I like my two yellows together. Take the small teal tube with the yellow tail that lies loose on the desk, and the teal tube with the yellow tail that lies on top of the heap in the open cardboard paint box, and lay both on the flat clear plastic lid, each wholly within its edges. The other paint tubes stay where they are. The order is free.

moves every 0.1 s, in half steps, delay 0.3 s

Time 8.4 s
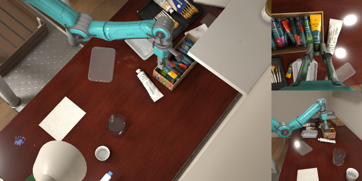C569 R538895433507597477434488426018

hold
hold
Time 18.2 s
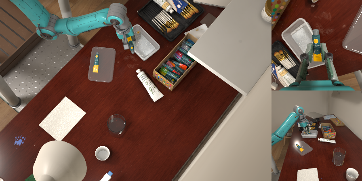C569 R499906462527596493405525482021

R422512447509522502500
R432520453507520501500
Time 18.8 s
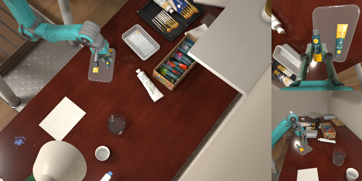C569 R474910445528596495405529509021

R497512500
R499502502502500501500
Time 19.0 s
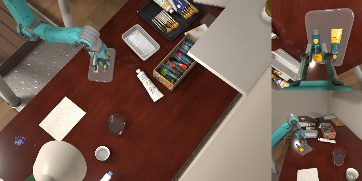C569 R472915443524597496403524510021

hold
hold
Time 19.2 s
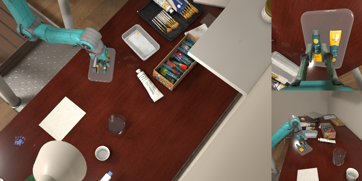C569 R472918443521598497403521510021

hold
hold
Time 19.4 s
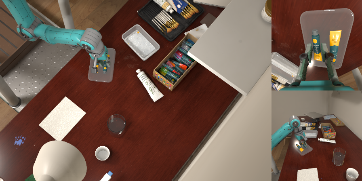C569 R472918443521598498403521510029

hold
R500476500497500495500
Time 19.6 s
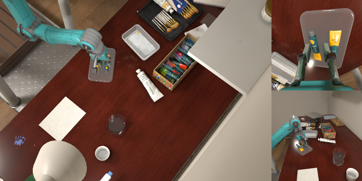C569 R472918443521598498403521510032

R501454498494500488518
R511434493493500484500
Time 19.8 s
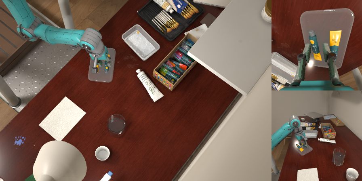C569 R472918443521598498403521510032

R520424491491500483500
R522436492493500484500
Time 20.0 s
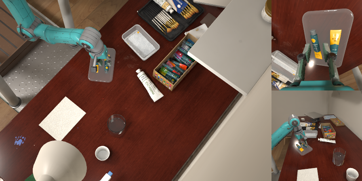C569 R472915443523597496403524510032

R515456494494500488500
R508476496496500492500
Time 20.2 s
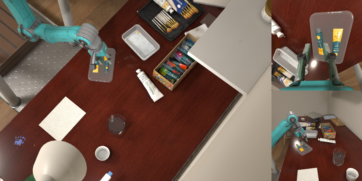C569 R474907442530595493405530509032

hold
hold
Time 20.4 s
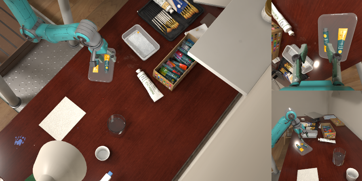C569 R476901441535593491407536508050

R497498500
hold
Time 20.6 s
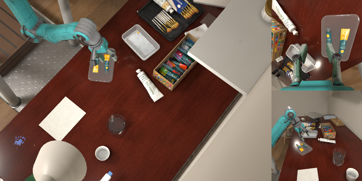C569 R477899441537592490408538508050

hold
hold
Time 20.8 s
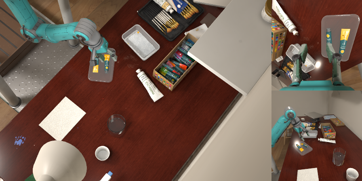C569 R477899441537592490408538508050

hold
hold
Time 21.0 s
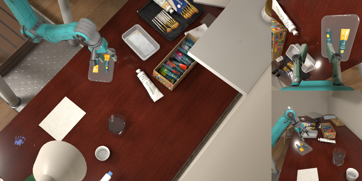C569 R476899441537592490408538508050

hold
hold
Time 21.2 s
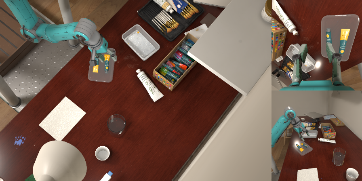C569 R476899441537592490408538508050

hold
hold
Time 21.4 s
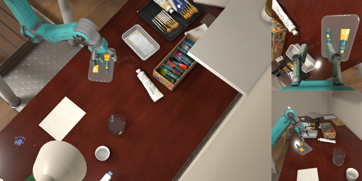C569 R476899441537592490408538508050

hold
hold
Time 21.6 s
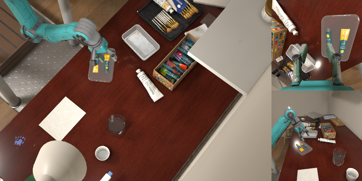C569 R476899441537592490408538508050

hold
hold
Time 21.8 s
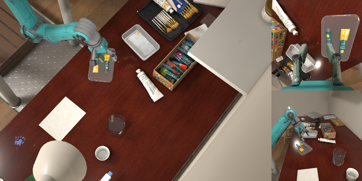C569 R476899441537592490408538508050

hold
hold
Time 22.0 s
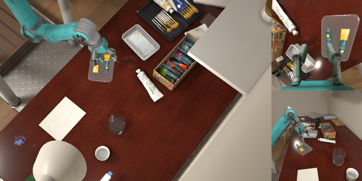C569 R476899441537592490408538508050

done
